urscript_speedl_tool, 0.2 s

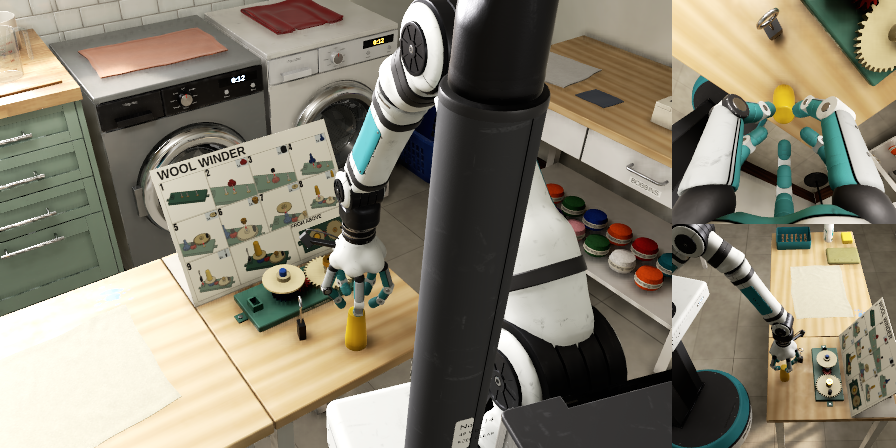R 38 838 905, 0 100 0, 94 0 33, 44, tips 0 -30 147, 28 -9 147, 17 25 147, -17 25 146, -29 -9 147. Base. Camera 960, 0 59 81, 100 0 0

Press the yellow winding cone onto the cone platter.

speedl(in_tool([0.000, 0.001, 0.097, 0.00, 0.00, 0.00]), a=5)
rq_move(184)
set_thumb([0.000, 0.000, 0.000])
set_index([0.000, 0.000, 0.000])
set_middle([0.000, 0.000, 0.000])
set_ring([0.000, 0.000, 0.000])
set_little([0.000, 0.000, 0.000])
set_base([0.000, 0.000, 0.00])
